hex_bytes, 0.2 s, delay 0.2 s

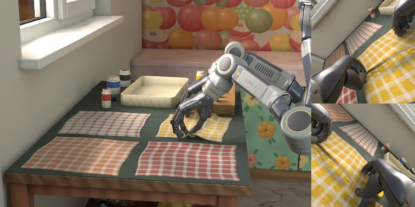R 140 482 1652, -1 100 0, -100 -1 8, 52, tips 15 13 125, 21 80 126, 4 80 126, -13 80 122, -27 82 109. L 107 485 1462, -1 100 0, 96 1 -27, 8, tips 18 -44 117, 21 -61 122, 4 -74 123, -13 -76 122, -28 -78 109. Base. Camera 1278, 0 26 97, 100 0 0

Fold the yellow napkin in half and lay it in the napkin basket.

8017FC7FD8008008008B380D9087F78007B67F37FF7D67F38007B68008007B88008018057FD800800800DC27F185B8238027E881F8008008008008238017FE81F801800800800
